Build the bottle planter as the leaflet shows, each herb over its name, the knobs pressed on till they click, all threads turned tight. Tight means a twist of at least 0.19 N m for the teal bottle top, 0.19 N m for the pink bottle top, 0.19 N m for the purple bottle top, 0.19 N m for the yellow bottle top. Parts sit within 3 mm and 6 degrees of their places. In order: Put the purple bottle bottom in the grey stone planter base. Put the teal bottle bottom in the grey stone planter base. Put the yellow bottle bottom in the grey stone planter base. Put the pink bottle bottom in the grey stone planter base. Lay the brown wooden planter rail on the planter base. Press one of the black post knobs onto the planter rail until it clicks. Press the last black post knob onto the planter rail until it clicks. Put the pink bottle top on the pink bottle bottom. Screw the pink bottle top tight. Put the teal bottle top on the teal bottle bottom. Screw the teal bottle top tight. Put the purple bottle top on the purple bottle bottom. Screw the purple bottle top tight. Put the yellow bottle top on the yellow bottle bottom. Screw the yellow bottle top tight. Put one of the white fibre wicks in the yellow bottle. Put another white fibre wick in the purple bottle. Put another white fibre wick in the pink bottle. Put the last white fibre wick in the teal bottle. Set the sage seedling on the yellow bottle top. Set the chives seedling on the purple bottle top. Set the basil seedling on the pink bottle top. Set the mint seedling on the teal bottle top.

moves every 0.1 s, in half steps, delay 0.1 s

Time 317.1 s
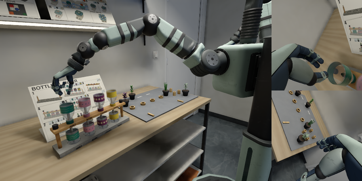C516 R664521515500600500409500542081t513490603i518589604m503590605r489590602e669447454 L423539392492600497595509531017t512476604i520446605m506446605r491466556e518474415

L506498502502502501500t500501500i500498500m500498500
L521490519502506501500t500505500i500494500m500495500
L537484538503512502500t500508500i500491500m500492500
L557486558504518501500t501511500i500490500m500490500
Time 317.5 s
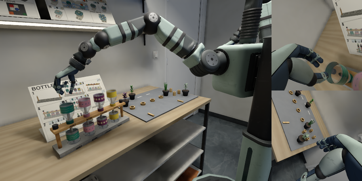C516 R663521515500600500409500541081t513490603i518589604m503590605r489590602e669447454 L425538395491600498596509528023t512478604i520443605m506443605r491466556e519472416

L570494575507522500500t501511500i500489500m500489500
L576500581507524500500t500512500i500489500m500489500
L576504576506524499500t500512500i500489500m500489500
L576508576507524497500t500512500i500489500m500489500e547476542
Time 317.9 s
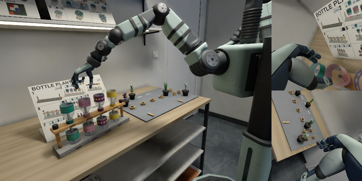C516 R664521516500600500409500542081t513490603i518589604m503590605r489590602e669447454 L440538411491600504599508512050t513492605i520429606m506429605r491466556e530463422

L577508575508522498500t500511500i500489500m500489500e544484549
L577510575508522498500t500510499m500489500
L577510575507524497500i500494500
L578512573507524497500
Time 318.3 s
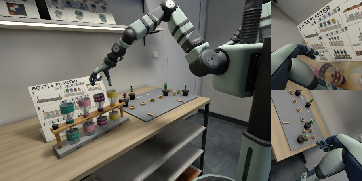C516 R664521516500600500409500541081t513490603i518589604m503590605r489590602e669447454 L456540428493599510600507496077t513505604i520416606m506415605r491466556e541458431

L580512571507524497500
L578514573507524497500t500501500
L580514574507524497500
L580514571507524497500
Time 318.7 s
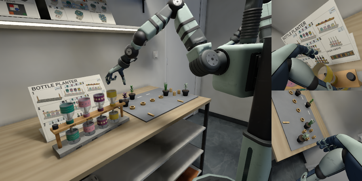C516 R664521515500600500409500542081t513490603i518589604m503590605r489590602e669447454 L473543444497599516597506478081t513508604i520414605m506413605r491466556e550454435

L581516573506524495500
L582516571506524495500
L581516570507524497500e535502526
L581516570505524496500
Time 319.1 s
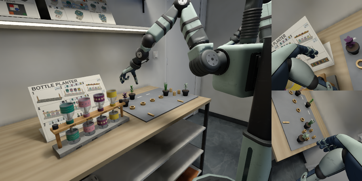C516 R664521516500600500409500541081t513490603i518589604m503590605r489590602e669447454 L491547460503598520592505461081t513508604i520414605m506413605r491466556e559453439

L582518571506524495500
L581518570506524495500
L580518567506524495500
L583518566506524495500
